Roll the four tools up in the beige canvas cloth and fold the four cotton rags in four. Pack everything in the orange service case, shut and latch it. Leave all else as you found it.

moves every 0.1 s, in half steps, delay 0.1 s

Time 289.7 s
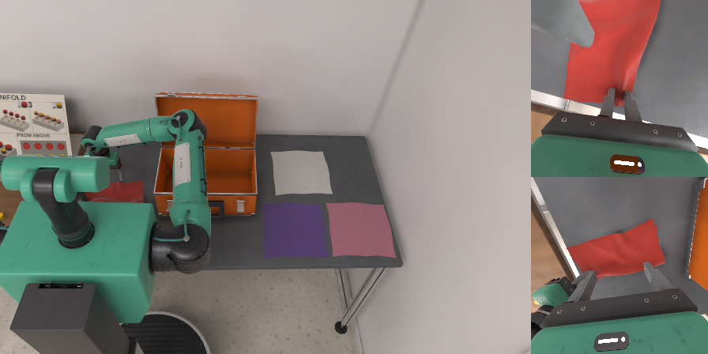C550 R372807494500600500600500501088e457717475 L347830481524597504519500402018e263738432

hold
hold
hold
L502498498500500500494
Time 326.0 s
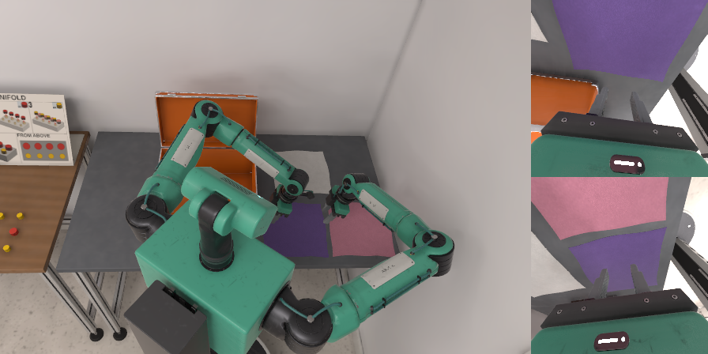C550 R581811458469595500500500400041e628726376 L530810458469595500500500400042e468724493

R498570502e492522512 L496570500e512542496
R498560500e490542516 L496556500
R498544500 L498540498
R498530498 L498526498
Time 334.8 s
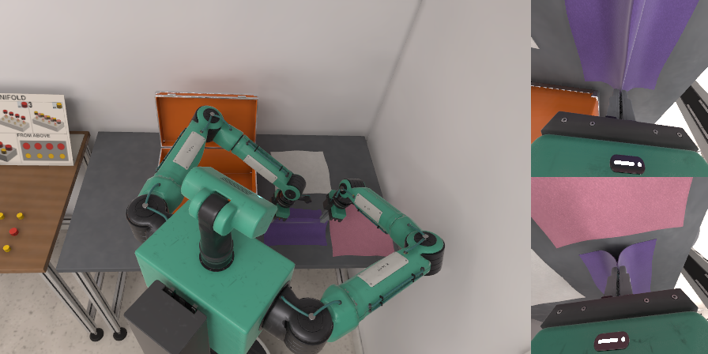C550 R581818461469595500501500400003e626732379 L530817461469595500501500400003e468728493

R498448516 L498450516e490468502
R498450514 L498450516e488472502
R498452516 L500452516e492476500
R500458518 L500456520
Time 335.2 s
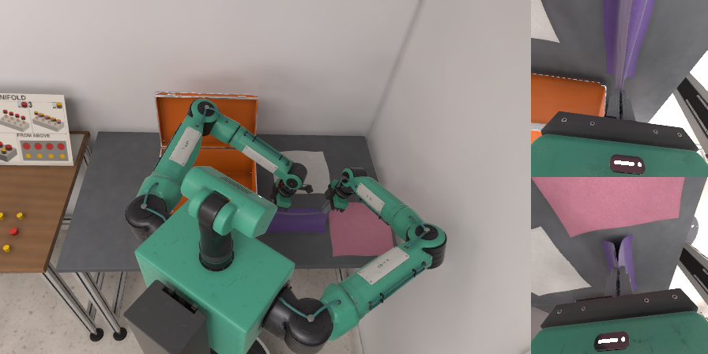C550 R581808465469595500501500400003e625725381 L530806464469595500501500400003e465722494

R499462524 L499462524
R497474530 L497474530
R497482536 L497482538
R497488540 L497490542
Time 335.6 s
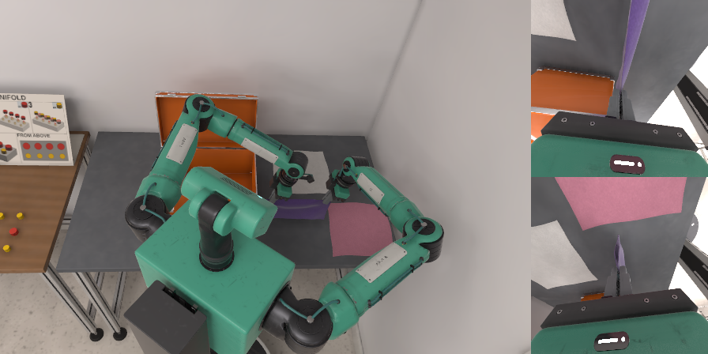C550 R581800471469595500501500400003e623722384 L530799471469595500501500400003e462718494

R499492542 L499494544
R497494544 L499494544
R497494542 L499494542
R499496534 L497498536
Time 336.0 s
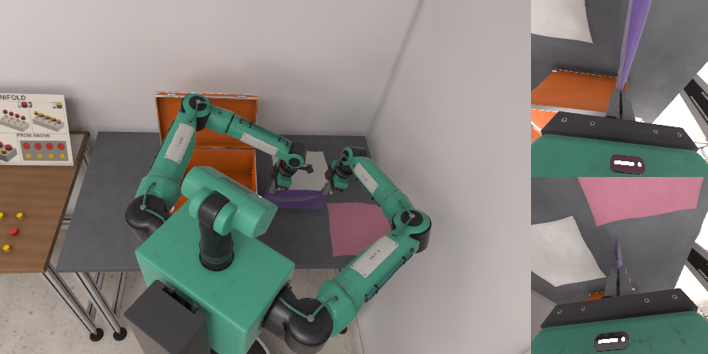C550 R581799481469595500501500400003e617723391 L530798481469595499501500400003e459718495

R499500526 L497500528502500500500e500500500
R500506514504500500500 L500504514504502500500e506496498
R500510502506500500500 L500510502506502500500
R500514492506502500500 L500516490506500500500
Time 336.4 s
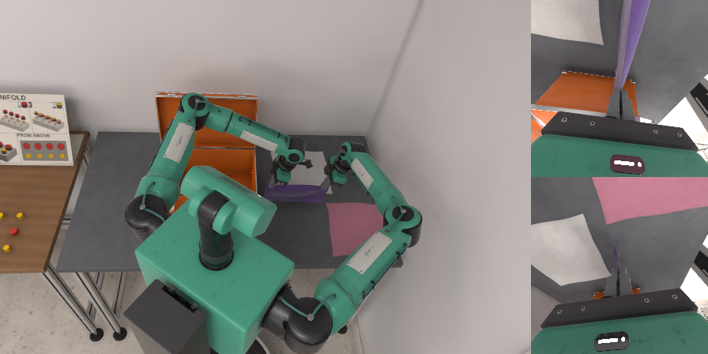C550 R581800487469595501501501400003e613725396 L530799486469595501500501400003e458717495

R500516486506502498500 L500516484506500500500
R499518478510500498500 L499518478510500500500
R499520472512500500500 L499520472512500498500
R501522464514500500500 L499522464514500498500
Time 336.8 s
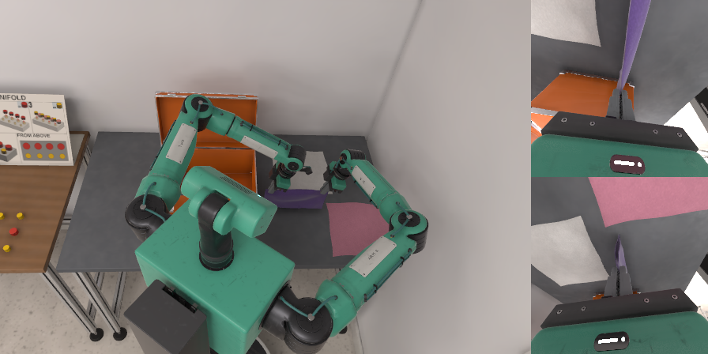C550 R581804483469595507501508400003e616726392 L530803483469595507501508400003e460718495

R501524460516500500500 L501524460516500500500
R501524458518500500500 L501526458518500500500
R501526458518500500500e531508453 L499526458518500500500
R499528458518500500500e527506457 L499526458518500500500
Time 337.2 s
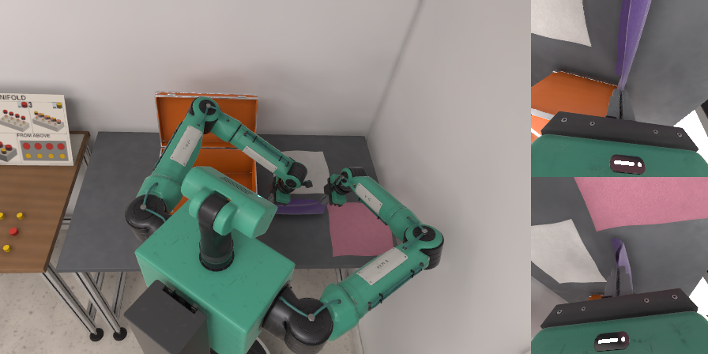C550 R581810475469593519500520402003e624728382 L530809474469593519500520402003e466719493

R499528460518500500500 L499528460518500500500
R499528460518500500500 L497530460518500500500
R499530460518500500500 L497530460518500500500e552512479
R499528462520500500500 L499528462518500500500
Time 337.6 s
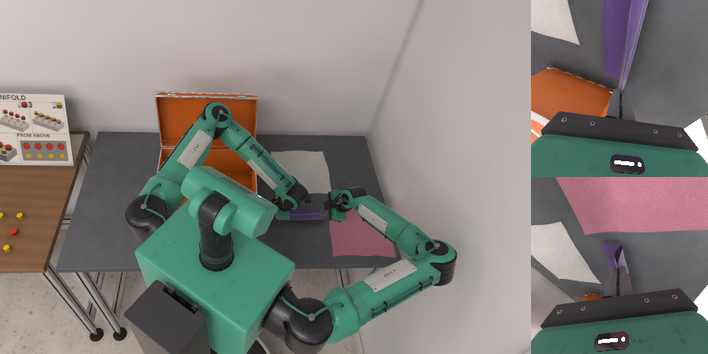C550 R581817466469590532500534406003e631729371 L530815466469590532500534406003e475721490

R499528462520500500500 L499528464518500500500
R499526464518500500500 L497526464518500500500
R499524468516500498500 L497524466518500500500
R499522470516500498500 L497522468518500500500
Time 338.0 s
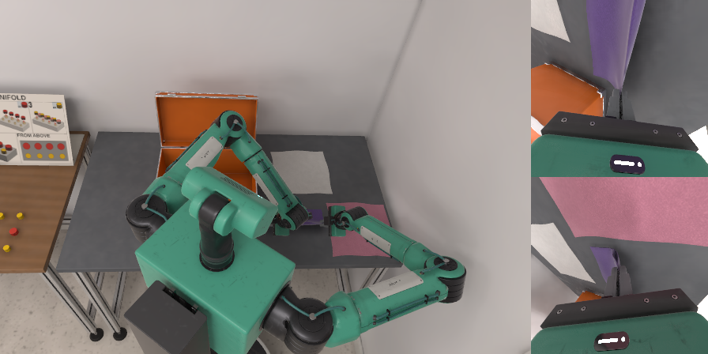C550 R581823458469584544500547412003e635733361 L530822458469584544500547412003e486725485

R499518470516500500500 L499518470516500498500
R497514470514500500500 L497514472512500500500
R497510472510500500500 L497512474510500500500
R497508476506500500500 L497508478508500500500
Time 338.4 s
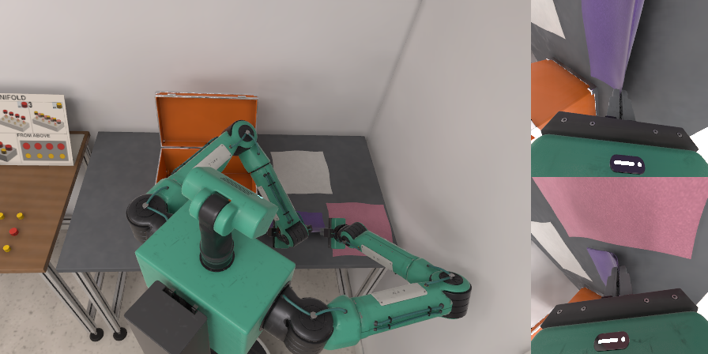C550 R581827452469578554500556417003e637737352 L530826451469579553500556417003e496729480

R496504482504500498500 L496504482
R496502488 L496502488
R498500494 L496500492
R498498496
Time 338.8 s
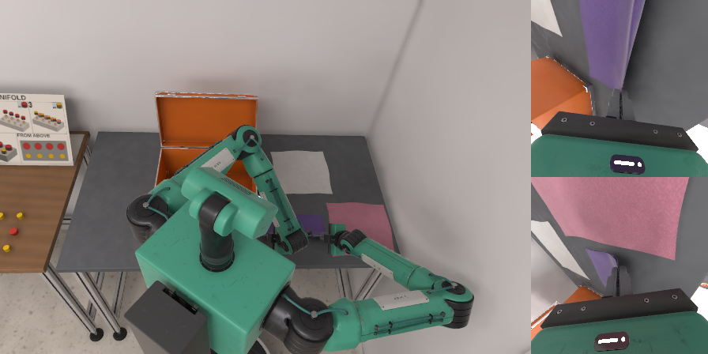C550 R581828448469577556500559419003e638740347 L530827448469577556500558419003e499732477

R498498498
L498498500502498500500
hold
L498500500500500500500
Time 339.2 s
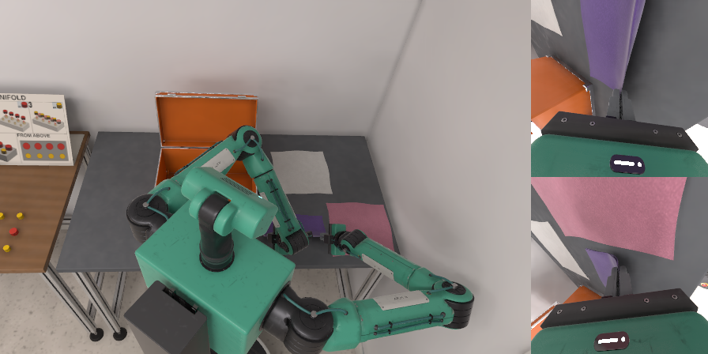C550 R581828448469577555500558419003e638740347 L530827448469577556501559419003e500732477

R496498500500500500509 L496498500500500500509
R496496502 L496496502500500500500
R496494502502500500510 L498494502500500500508
R498492500 L498494500
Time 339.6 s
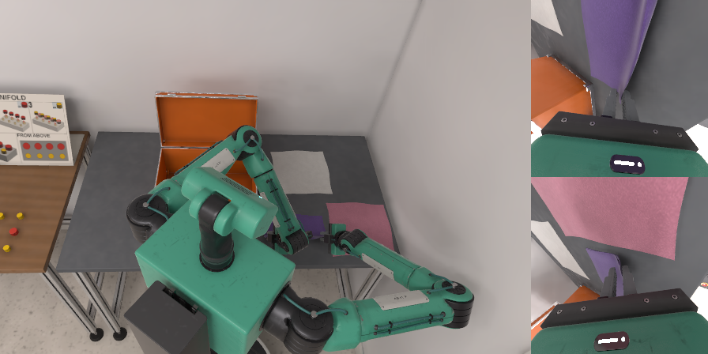C550 R581828448469577556500559419019e638740347 L530827448468577556501559419019e500732477

R498494496 L498494496
R496494492 L498496492
R496496488 L498496488
R496494488 L498494488
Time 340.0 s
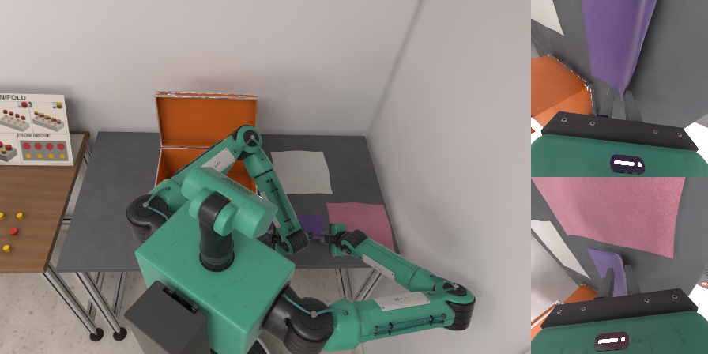C550 R581827447469577556500559419020e639740346 L530826447468577556501559419020e500731476

R496490488500500500503 L498490488500500498503
R498484484 L498484484
R500476480498500498505e504476488 L498478480500500498504
R510470482494500496500 L500472480498496496500
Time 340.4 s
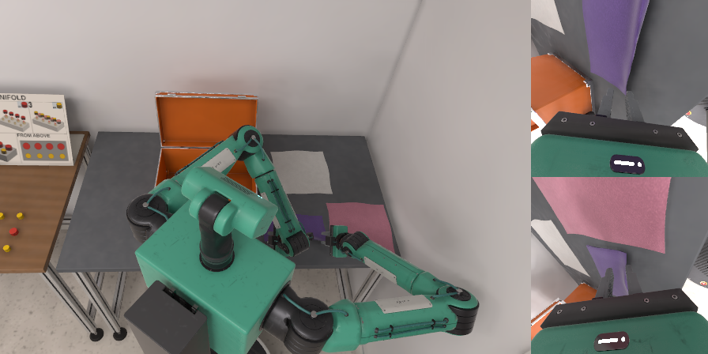C550 R582825444469577556500559419025e639739343 L530823444469577556501559419026e501731476

R526470489490502494500e500476500 L504470486496492492504e496480504
R544470501486502492500e502458504 L510476496494486484500
R560470511482504488505 L516478502492480480505
R572468522480504484500 L518480510493478478500
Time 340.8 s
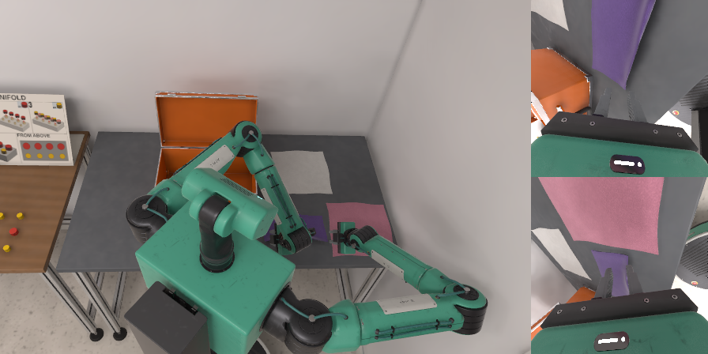C550 R590818443474583550502552415030e640731341 L533818441472581551513556418035e499727477

R575470524478504483500 L518482512493476476505
R575468524478506483500 L520480512493476474500
R576470522478506483504e489470540 L520480510493476474505
R578470522478506483500e487470544 L520482510493476474500
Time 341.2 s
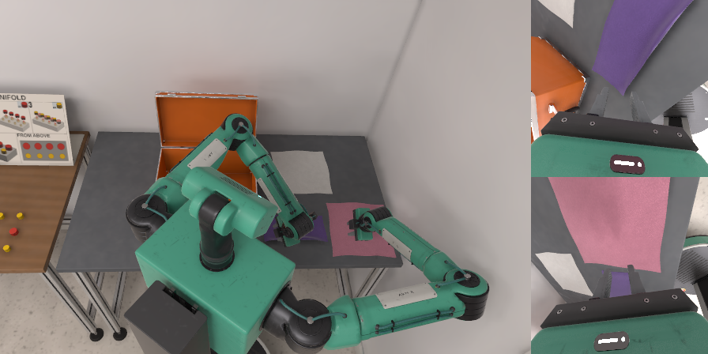C550 R607812448486592536504537407034e639722346 L537814444480589541537546419045e492725482

R579468524478506483503e485474548 L522480513493478476505
R578468522478506483500 L522480515491478476500
R578468522476506483500 L520484514491474478506
R578466522476506483500 L516488512492472482500
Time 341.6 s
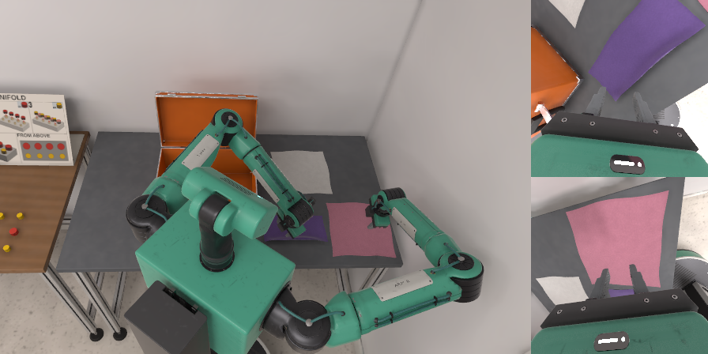C550 R625806453499598520504520402037e636716355 L543810447490594532559532426056e484724486

R576468522478504483504 L514490512492472486506
R568472520482504484500 L514492514490470490500
R554474515484504486500 L512496516490468492507
R538480511488502490500 L512496516490468492500
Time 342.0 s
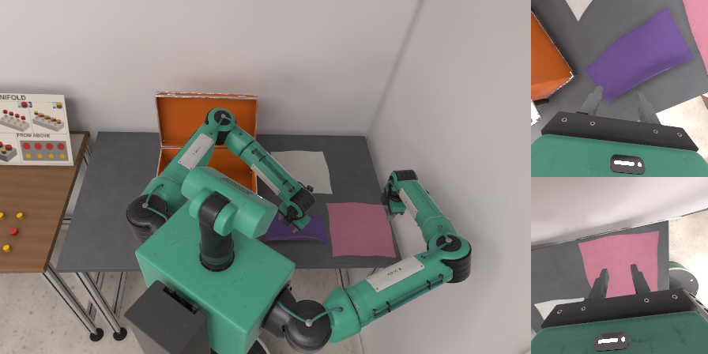C550 R641799458510599505502505400041e631713366 L546808450493597524577520439069e479727489

R522488507494502494500 L510496514490466492507e486510506
R508494500 L512496514490468492500e490508504
L514496514490468494507
L512496514490466494500
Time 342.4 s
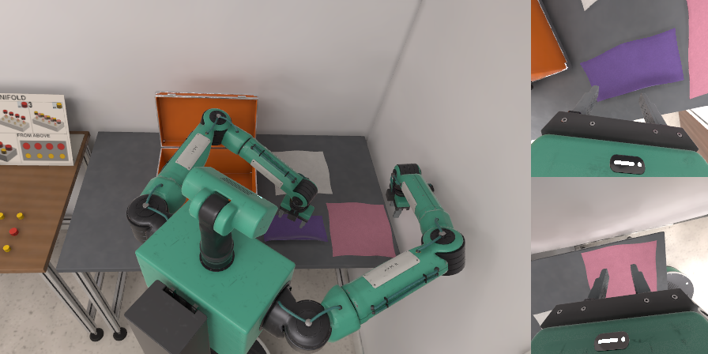C550 R646797459514599500501500400041e629713371 L549807454494599514591512459083e475729491

L512496514490466492506
L514496516490468492500
L512498516490470494506
L512496514492472494500
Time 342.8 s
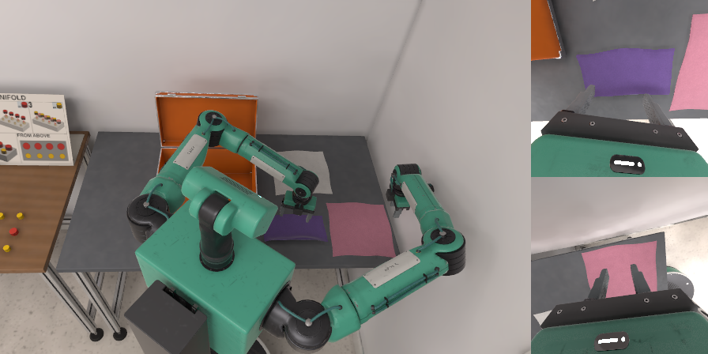C550 R646797460514599500501500400041e629713370 L553807457497600505599504483095e472732492

L510496510494476494500
L506496506496482496500
L502498504496490498500
L500498502498496498500
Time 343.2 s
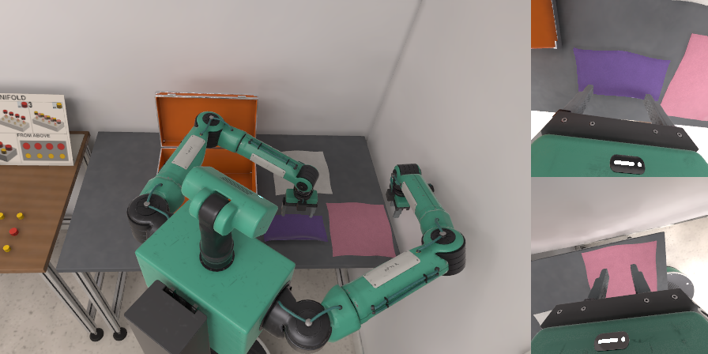C550 R646797459514599500501500400041e629713370 L555807460500600501600500499095e470734493

hold
L498498498
hold
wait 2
L498506500
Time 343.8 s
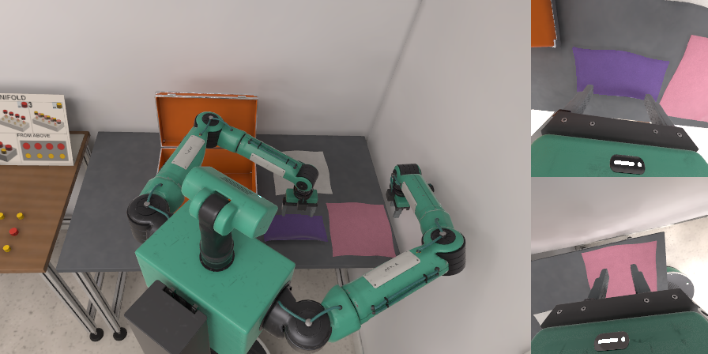C550 R646797459514599500501500400041e629713370 L555807460500600500600500500095e469734493

L498516500500498500500
L498532500e508516496
L500546502500498500500e506524496
L500558502e508534494
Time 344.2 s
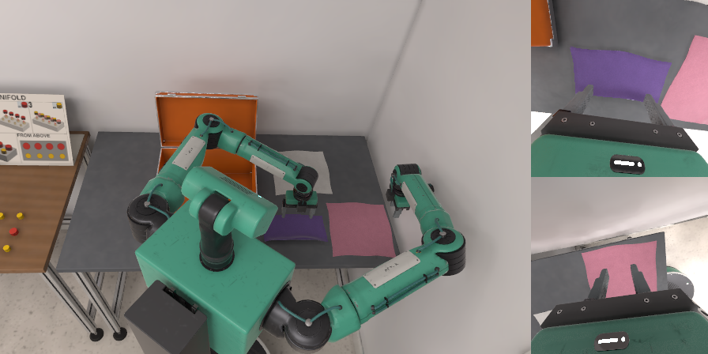C550 R646797459514599500501500400041e629713370 L555811460500600500600500501095e470736492

L500564502500498500500e512534492
L500558502
L500546500
L498536500500498498500
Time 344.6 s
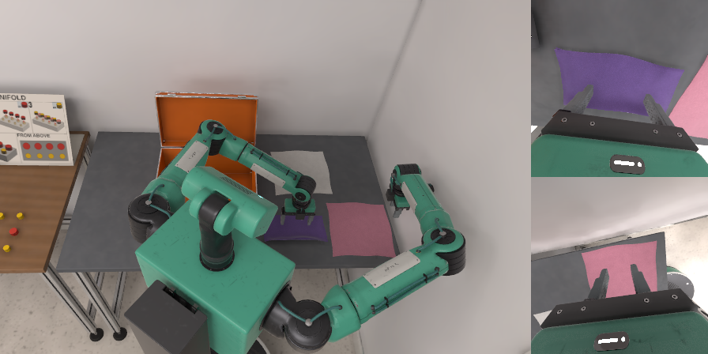C550 R646797460514599500501500400041e629713370 L556824461500600500600500502095e472743491

L498524500
L498516500
L498512498
L498506498
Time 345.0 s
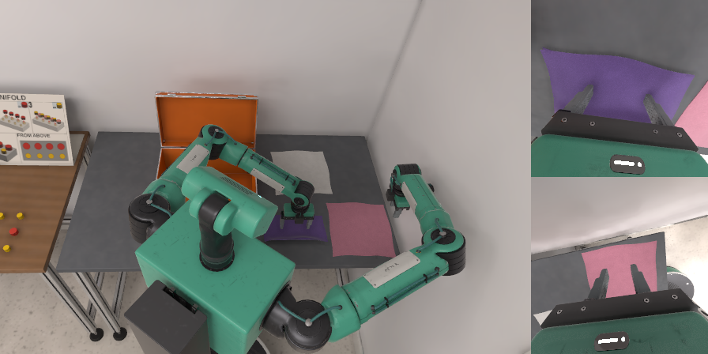C550 R646797459514599500501500400041e629713370 L556831461500600500600500503095e472747490

L498506498
hold
L498506498500500500500
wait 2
L498506498500500500492
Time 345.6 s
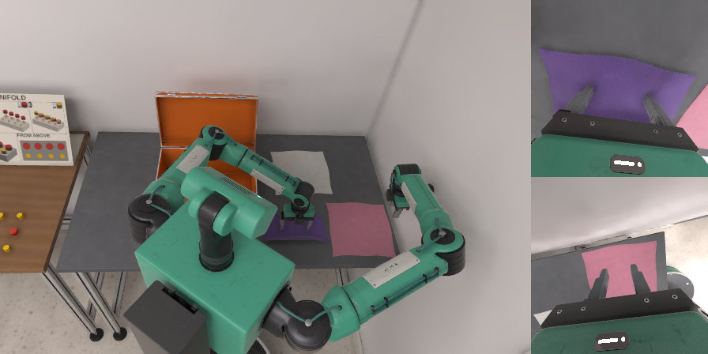C550 R646797459514599500501500400041e629713371 L556831461500600500600500503095e472747490

hold
hold
R498498500
L496506500500500500492
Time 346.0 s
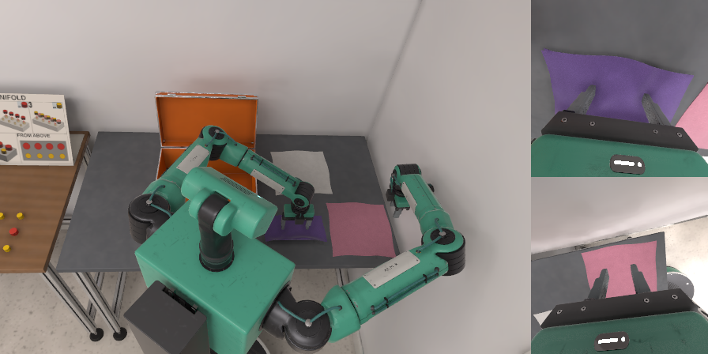C550 R646797459514599500501500400041e629713371 L556831461500600500600500504087e472747490

hold
hold
hold
L496506498500500500492
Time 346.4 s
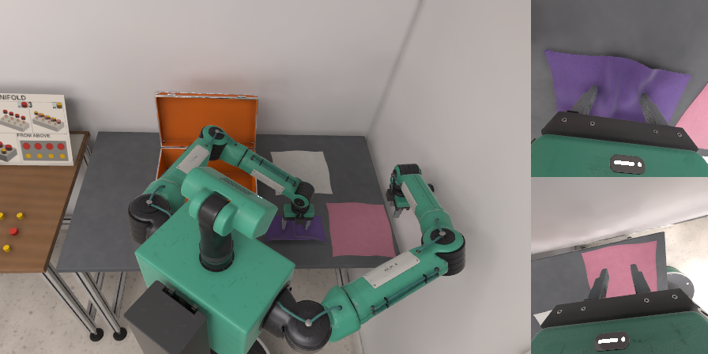C550 R646797459514599500501500400041e629713371 L556831461500600500600500504080e472747490

hold
hold
hold
L498506498498500500492
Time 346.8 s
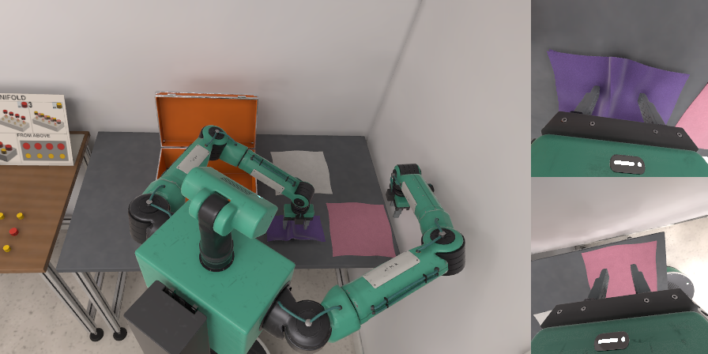C550 R646797460514599500501500400041e629713371 L556831461500600501600500504072e472747490

hold
hold
hold
L496506500500500500492
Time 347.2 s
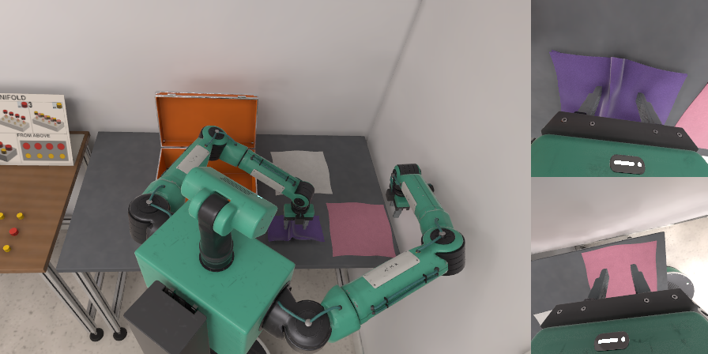C550 R646797460514599500501500400041e629713371 L556831461500600500600500504065e472747490

hold
hold
hold
L496506498500500500492
hold
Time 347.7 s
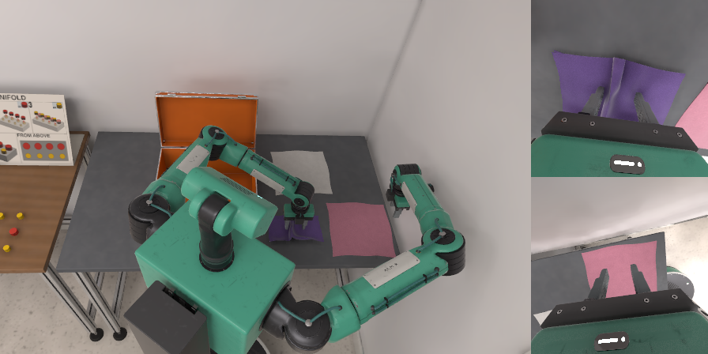C550 R646797459514599500501500400041e629713371 L556831461500600500600500504050e472747490

hold
hold
L496506498500502500491
hold
hold
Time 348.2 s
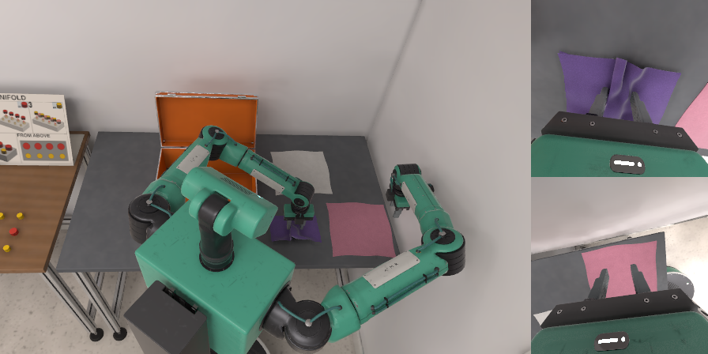C550 R646797460514599500501500400041e629713371 L556831461500600500600500503041e472747490

hold
L496506500500500500493
hold
hold
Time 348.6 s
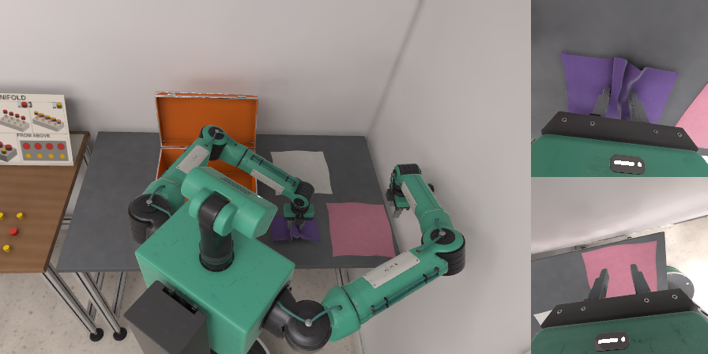C550 R646797459514599500501500400041e629713371 L556831461501600500600499503035e472747490

hold
L498506498500500500491
hold
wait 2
L496506498500500500493
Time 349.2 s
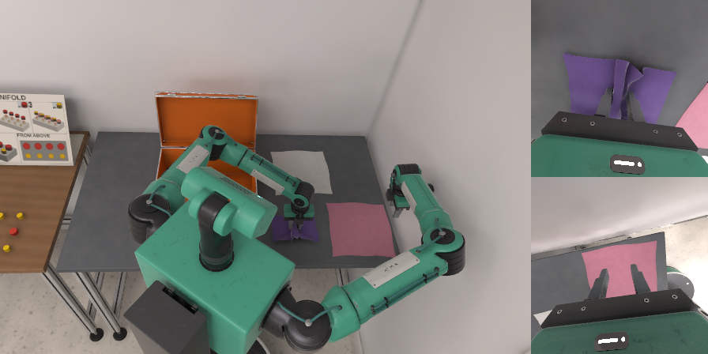C550 R646797460514599500501500400041e629713371 L556831461500600500600500503026e472747490

hold
hold
hold
L496506500498500500490
L496506500498500500490
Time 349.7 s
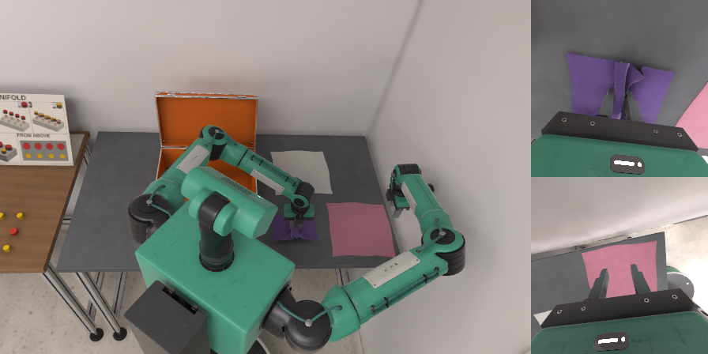C550 R646797460514599500501500400041e629713371 L556831461501600501600499503020e472747490

L496506500500500500493
L496506500500500500493
hold
hold
hold
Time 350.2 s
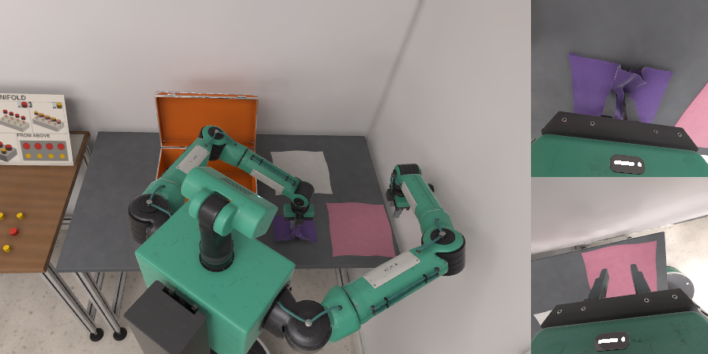C550 R646797459514599500501500400041e629713371 L556831461501600500600499503012e472748490

L498498500
hold
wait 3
L498504498500500500507
L498508496
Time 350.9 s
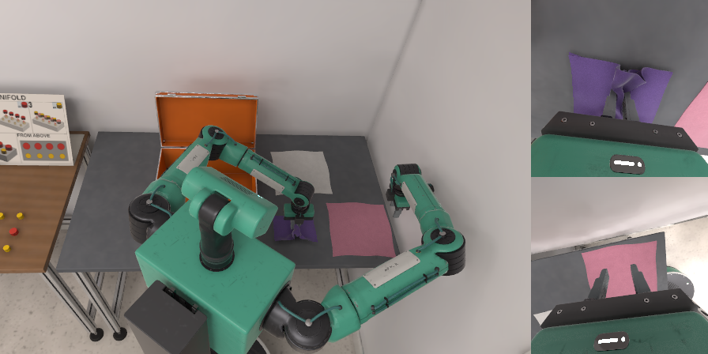C550 R646797460514599500501500400041e629713371 L556831461501600500600499503012e472747490

L498508496500500500507
hold
hold
hold
L496504496500500500500
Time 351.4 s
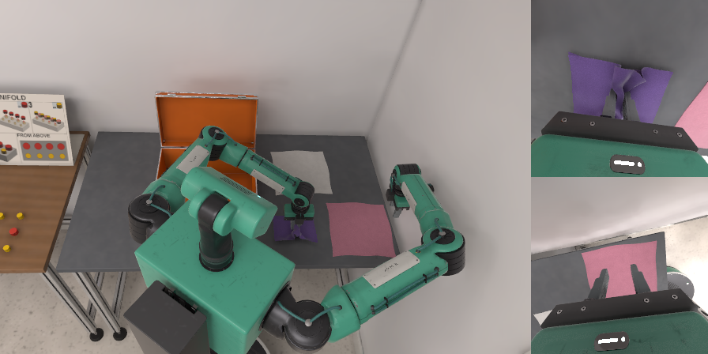C550 R646797460514599500501500400041e629713371 L557831461500600500600500503013e472748490

L496498496
L498490498
L498482498
L498476498
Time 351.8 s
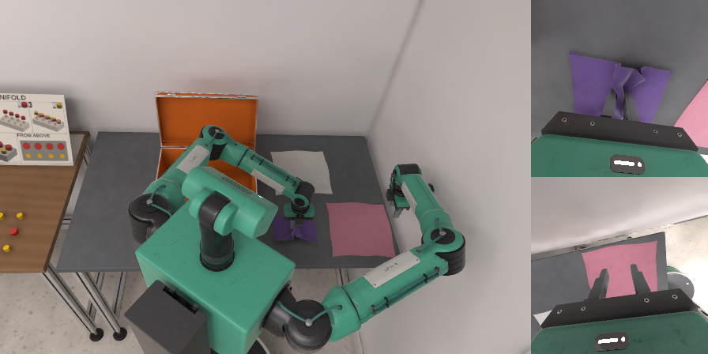C550 R646797460514599500501500400041e629713371 L557830461500600500600500503013e472747490

L498474500
L496474500
L496478498
L498482498
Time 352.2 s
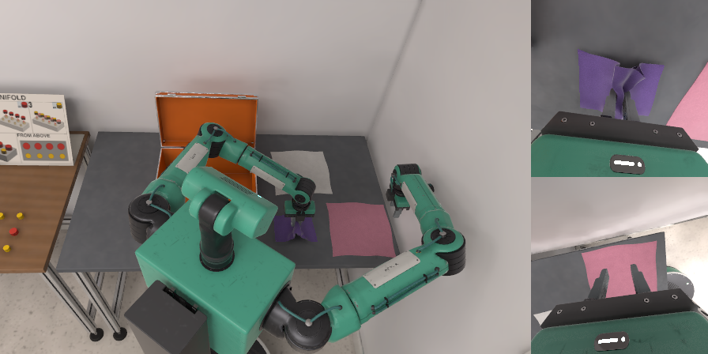C550 R646797460514599500501500400041e629713370 L556825461500600500600500503013e471745491

L500488500
L498492500
hold
hold
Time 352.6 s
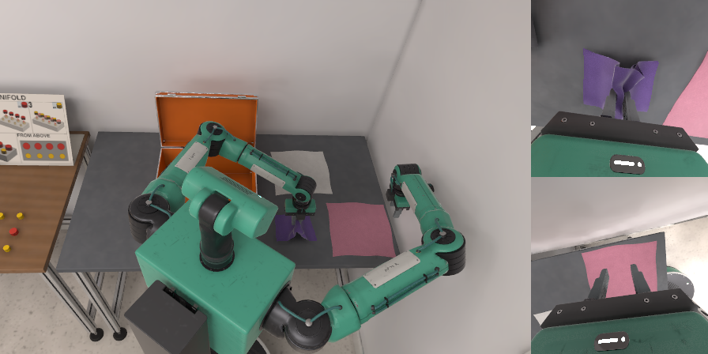C550 R646797460514599500501500400041e629713370 L556823461500600500600500503013e471744491

L498498500
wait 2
L498500498
L498504498
L498510498
L498516500
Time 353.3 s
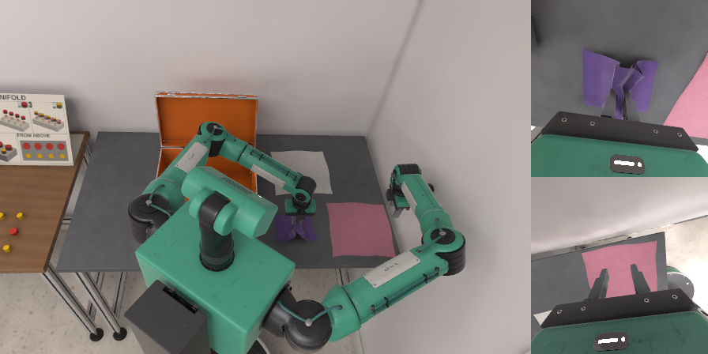C550 R646797460514599500501500400041e629713371 L557823461500600500600500503013e471744491

L496520500e508506496
L496520498e506510496
L498520498e504514496
L498518500
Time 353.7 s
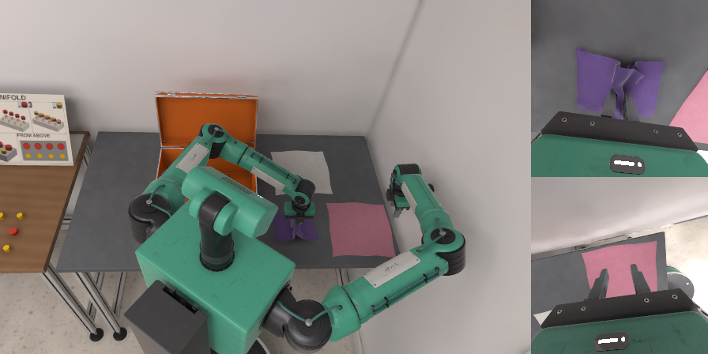C550 R646797460514599500501500400041e629713371 L556828460500600500600500503013e472745491

L498510500
L498504500
L498502498
hold
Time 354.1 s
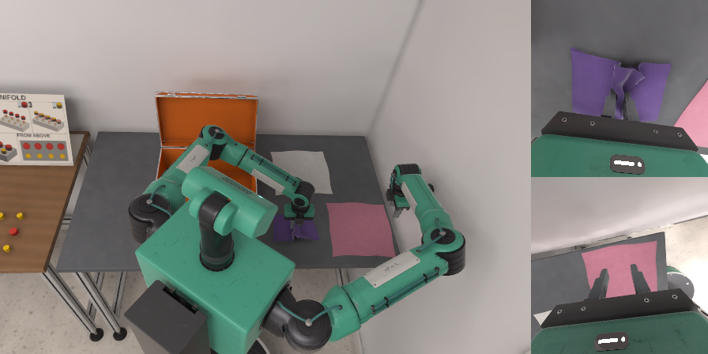C550 R646797460514599500501500400041e629713371 L556830461500600500600500503013e472747490

hold
hold
L498500500500500500490
hold
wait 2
